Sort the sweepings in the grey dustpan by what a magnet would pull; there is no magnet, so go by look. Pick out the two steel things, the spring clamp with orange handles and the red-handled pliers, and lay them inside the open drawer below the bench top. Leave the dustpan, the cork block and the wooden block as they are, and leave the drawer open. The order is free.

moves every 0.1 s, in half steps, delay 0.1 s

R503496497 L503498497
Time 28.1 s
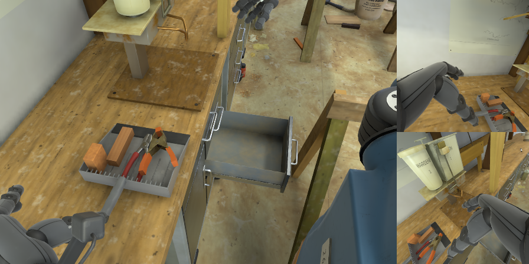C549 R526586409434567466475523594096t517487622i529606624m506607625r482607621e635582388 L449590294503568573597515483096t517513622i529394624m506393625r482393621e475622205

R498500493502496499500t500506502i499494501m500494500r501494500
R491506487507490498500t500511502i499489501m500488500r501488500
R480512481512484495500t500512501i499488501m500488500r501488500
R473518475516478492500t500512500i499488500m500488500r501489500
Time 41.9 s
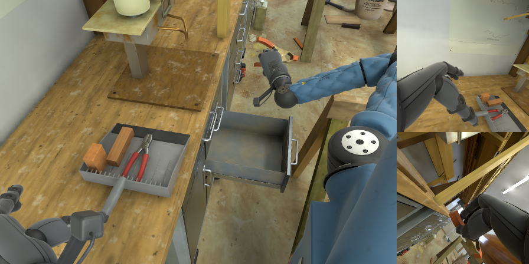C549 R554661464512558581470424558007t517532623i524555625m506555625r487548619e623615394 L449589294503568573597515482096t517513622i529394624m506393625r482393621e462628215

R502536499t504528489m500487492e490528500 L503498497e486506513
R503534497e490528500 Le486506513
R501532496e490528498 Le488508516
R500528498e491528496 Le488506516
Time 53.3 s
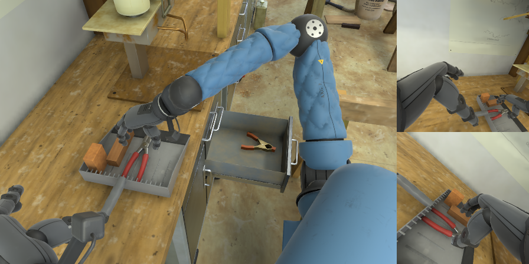C549 R456650370489599503403489520063t517507624i527586625m506587624r484587621e555592396 L449590294503568573597515482096t517513622i529394624m506393625r482393621e457630221

R493550502495502486500
R498548500498502493500
R500538498
R502528499
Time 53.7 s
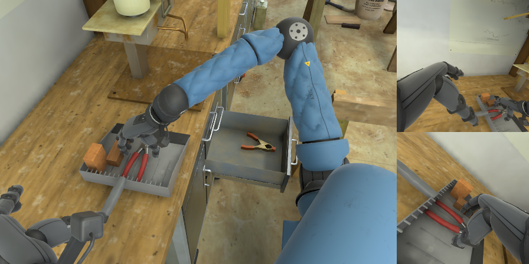C549 R455662370498600501402498521063t517507624i527586625m506587624r484587621e549593396 L449590294503568573597515482096t517513622i529394624m506393625r482393621e457630221

R502514499
hold
hold
Rt500505500i500501500m500495500r500495500
hold
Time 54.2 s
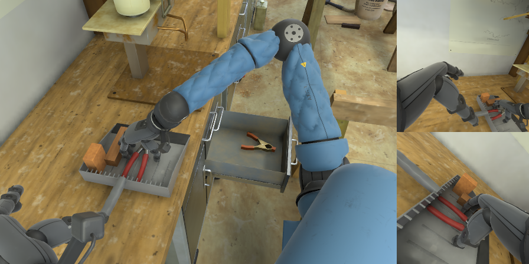C549 R455665370498600501402498521063t517507624i527587625m506586624r484586621e549594397 L449590294503568573597515482096t517513622i529394624m506393625r482393621e457630221

Rm500495500r500495500
R502498499500500500500t500505500i500501500m500500501r500495500
Rm500501500r500495500
Rt500504500i500501500r500495500
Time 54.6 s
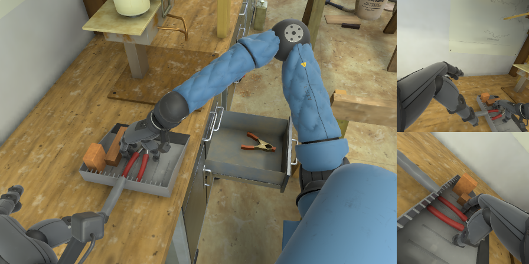C549 R455665370498600500402498521058t516511624i527588625m506583625r485580621e549594397 L449590294503568573597515482096t517513622i529394624m506393625r482393621e457630221

Rt500504500i500501500r500495500
Rt500504500i500501500r500495500
Rt500504500i500501500r500495500
Rt500504500i500501500r500495500
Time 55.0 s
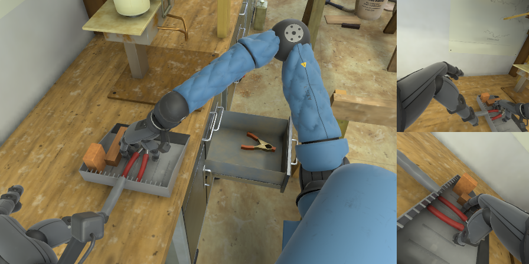C549 R455665370498600500402498521056t516514624i527589625m506584625r485573621e549594397 L449590294503568573597515482096t517513622i529394624m506393625r482393621e457630221

Rt500504500i500502500r500495500
Rt500504500r500500499
Rt500504500r500501500
Ri500502500
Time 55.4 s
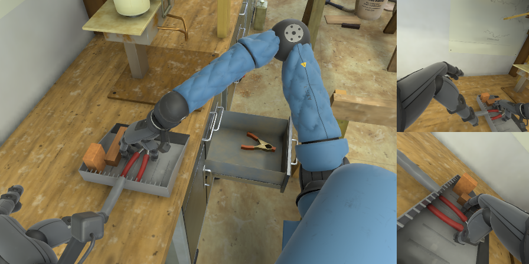C549 R455665370498600500402498521054t516517624i528591625m506584625r485570621e549594397 L449590294503568573597515482096t517513622i529394624m506393625r482393621e457630221

Rt501504500
hold
Rt500504500i500502500
hold
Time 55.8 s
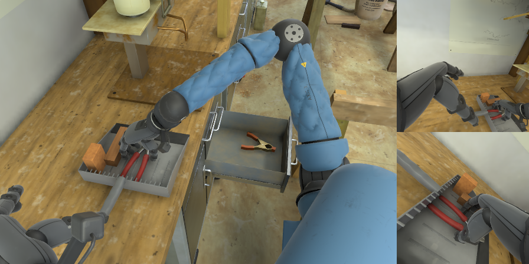C549 R455665370498600500402498521052t517520624i528593625m506584625r485571621e549594397 L449590294503568573597515482096t517513622i529394624m506393625r482393621e457630221

Rt500503500
Rt500503500i500502500
Rt500503500
Rt500503500
Rt500504500i500502500
hold
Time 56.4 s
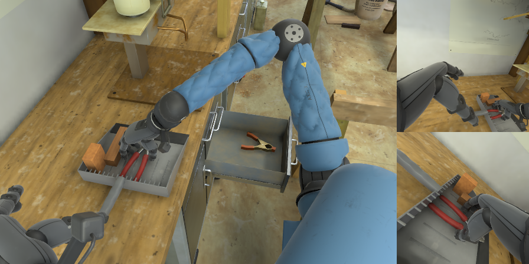C549 R455665370498600500402498521050t516523624i528597625m506584625r485571621e549594397 L449590294503568573597515482096t517513622i529394624m506393625r482393621e457630221

hold
Rt501509498i500495501m500497500r499514500
Rt502521494i499487501m500493499
Rt503529489i499482501m500490498
Rt503526490m500489498
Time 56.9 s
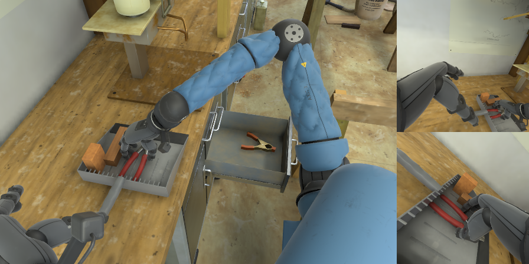C549 R455665370498600500402498521042t517529623i527590626m506584625r484584621e549594397 L449590294503568573597515482096t517513622i529394624m506393625r482393621e457630221

R500498498t503525491i499488500m500487498r500496499
R500486498i499487500
R502466499r500496500
R508442500498498508500m500486498r500501500
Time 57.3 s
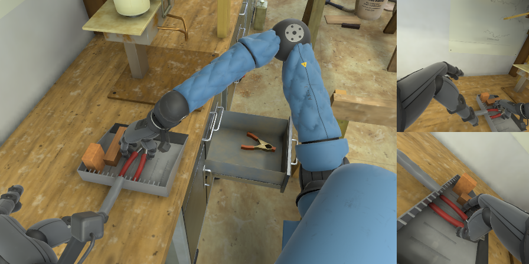C549 R455662370498600501402498521041t516529623i527589626m506584625r484581621e550593396 L448590294503568573597515482096t517513622i529394624m506393625r482393621e457630221

R518424500498498518500
R524428504497500520500
R520448503496502517500m500486497r500499500
R512470501497500512500
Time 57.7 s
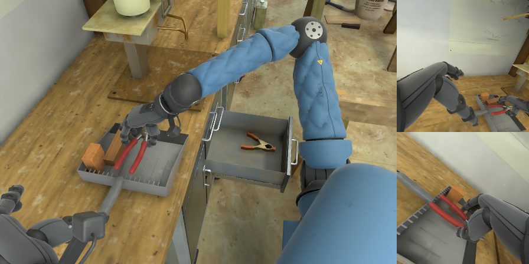C549 R458649371485599498403486521041t516529623i527589626m506584625r484582621e561595400 L449589294503568573597515482096t517513622i529394624m506393625r482393621e457630221

hold
Rr500501500
hold
hold
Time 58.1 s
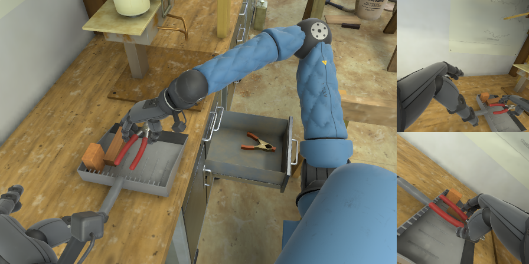C549 R459648371483599498403484520041t516529623i527589626m506584625r484582621e562596400 L449590294503568573597515482096t517513622i529394624m506393625r482393621e457630221

R516490512503500505500r500499500
R532484528508502508500
R553478546513502514500
R562474556517502516500r500501500
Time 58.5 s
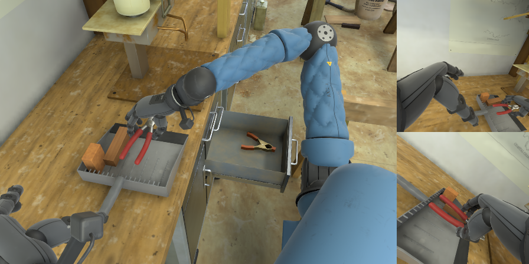C549 R465645378477597503405477520041t516529623i527589626m506584625r484581621e571603404 L449590294503568573597515482096t517513622i529394624m506393625r482393621e457630221

R557476553515504514500
R549482545514504512500
R545484542512502509500r500499500
R542484537513502507500
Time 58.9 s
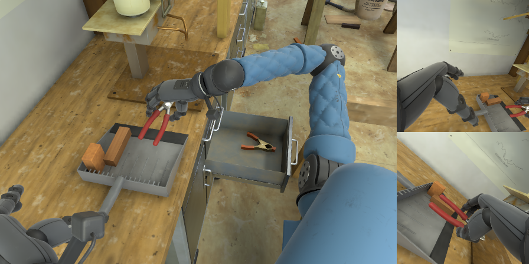C549 R475641389468594514408465519041t516529623i527589626m506584625r484582621e581627411 L449590294503568573597515482096t517513622i529394624m506393625r482393621e457630221

R537488532511502507500e459654515
R537490532511502507500t504524491r500501500
R541492535511504505500
R542490537511504505500
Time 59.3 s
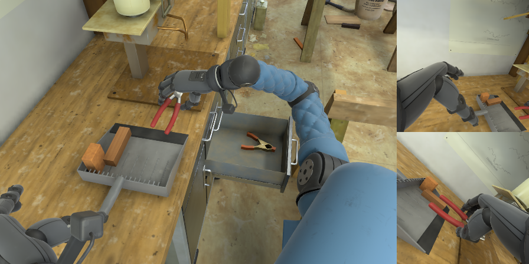C549 R482639397463590521411459518041t516529623i527589626m506584625r484582621e573657412 L449590294503568573597515482096t517513622i529394624m506393625r482393621e457630221

R557490551515506508500
R572490567520508509500r500498500
R578492575522510510500
R578494575523510508500
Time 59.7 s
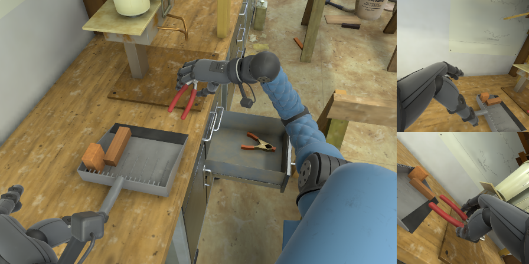C549 R496638411458584535415450516041t516529623i527589626m506584625r484581621e572675406 L449590294503568573597515482096t517513622i529394624m506393625r482393621e457630221

R579498573521512505500r500502500
R579502573521512505500
R576506574524514504500
R576508574522514503500r500499500
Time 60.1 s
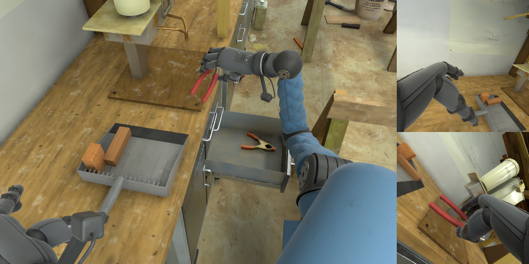C549 R512639428458575551419444515041t516529623i527589626m506584625r484583621e575688398 L449590294503568573597515482096t517513622i529394624m506393625r482393621e457630221

R577514570522514503500
R576522566520516501500
R574536561518518500500
R570552552516520502500r500501500
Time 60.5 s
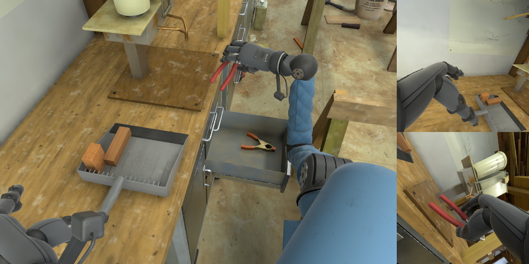C549 R528644444463565566421440515041t516529623i527589626m506584625r484581621e577698390 L449590294503568573597515482096t517513622i529394624m506393625r482393621e457630221

R563568538514520501500
R555580526510520500500
R544590513506518499500e488560413
R535596500502518499500t504524492r500499500e482554407
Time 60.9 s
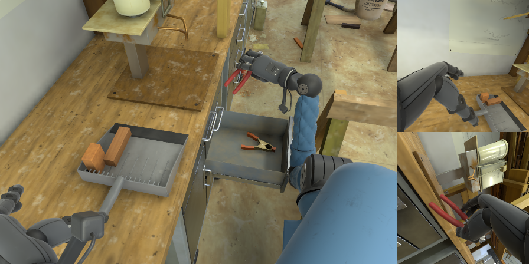C549 R541662452473559576424438522041t516529623i527589626m506584625r484582621e577711372 L449590294503568573597515482096t517513622i529394624m506393625r482393621e457630221

R527598492498516500500e480546405
R524598487496516501500e480538406
R522600487492516500500e478530412
R519600488486516499500r500501500e477520424
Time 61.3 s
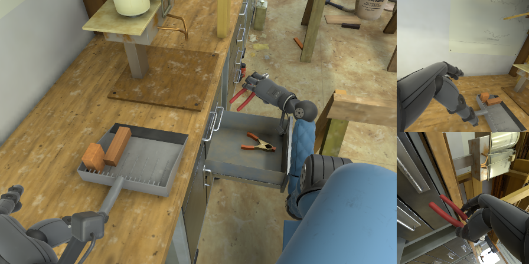C549 R546685450483562577428439533041t517529623i527589626m506584624r484581621e573720352 L449590294503568573597515482096t517513622i529394624m506393625r482393621e457630221

R517598488482516500500e474512438
R515596489477516503500e471510450
R513594491470516503500e471506466
R513590491467516502500i500488500r500499500e472502479
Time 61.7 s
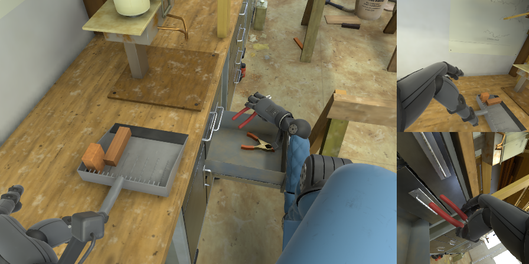C549 R550708448491574566433446552041t517529623i527589626m506584624r484582621e568722340 L449590294503568573597515482096t517513622i529394624m506393625r482393621e457630221

R512582493467516502500e471500491
R512574495467516502500e475500502
R509566496466514504500e479498509
R507564496466512504500e480498516
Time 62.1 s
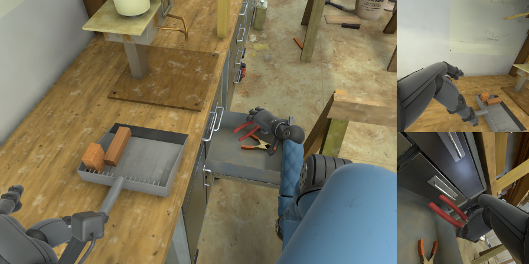C549 R552726446496589546441461571041t517529623i527589626m506584624r484581621e563722340 L449590294503568573597515482096t517513622i529394624m506393625r482393621e457630221

R507562496466512504500
R507564498464512504500
R509568498464512504500
R509576496466514504500
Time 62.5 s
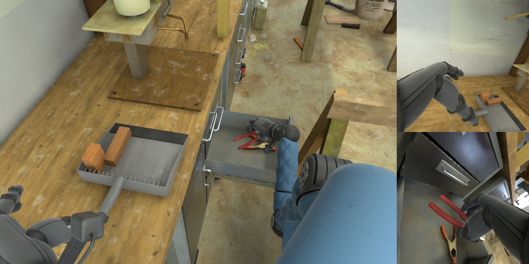C549 R554742445497598520449481584041t517529623i527589626m506584624r484581621e561721345 L449590294503568573597515482096t517513622i529394624m506393625r482393621e457630221

R507588498470512503500e487496518
R505598497477508503500e490496516
R505602497485506502500e496498507
R503600497494504501500e501500504
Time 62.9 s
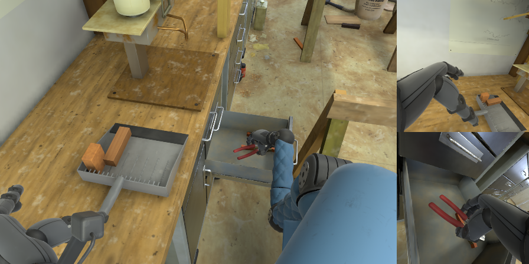C549 R555764444496600502456496590041t517529623i527589626m506584624r484581621e559720348 L449590294503568573597515482096t517513622i529394624m506393625r482393621e457630221

R500590498e505500505
R502576499500500500500e506498508
R502554499e504498509
R502536499
